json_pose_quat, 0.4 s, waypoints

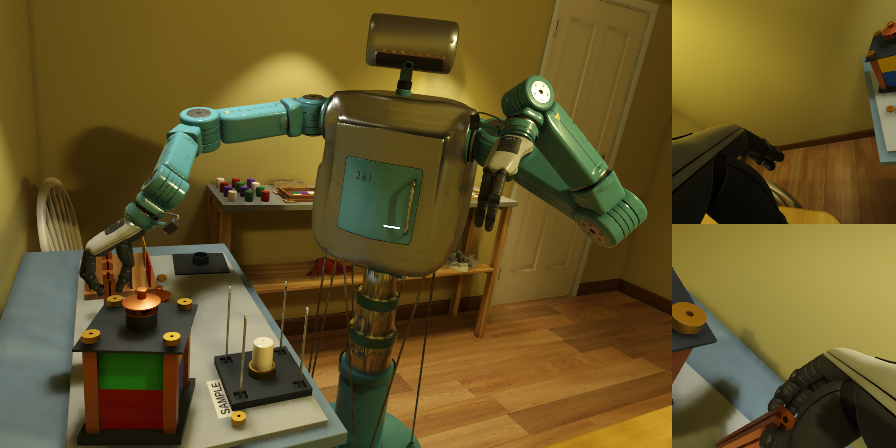R 615 -358 946, 0 -1 -100, 77 -64 0, 15, tips 16 31 124, 24 61 125, 6 60 125. L 379 285 1187, 0 0 -100, -100 0 0, 96, tips 15 12 123, 21 -106 124, 4 -106 125. Base. Camera 1226 361 1384, -88 -37 -29, -42 90 11
{"right": {"position": [0.615, -0.358, 0.946], "rotation": [0.003, 0.905, 0.426, -0.002], "gripper": 0.015, "thumb": [0.016, 0.031, 0.124], "index": [0.024, 0.061, 0.125], "middle": [0.006, 0.060, 0.125]}, "left": {"position": [0.379, 0.285, 1.187], "rotation": [0.001, 0.707, -0.707, -0.001], "gripper": 0.096, "thumb": [0.015, 0.012, 0.123], "index": [0.021, -0.106, 0.124], "middle": [0.004, -0.106, 0.125]}, "base": [0.000, 0.000, 0.000]}

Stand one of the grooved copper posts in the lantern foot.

{"right": {"position": [0.602, -0.326, 1.014], "gripper": 0.000, "thumb": [0.018, 0.055, 0.115], "index": [0.022, 0.048, 0.121], "middle": [0.005, 0.048, 0.120]}, "left": {"position": [0.378, 0.285, 1.188]}}
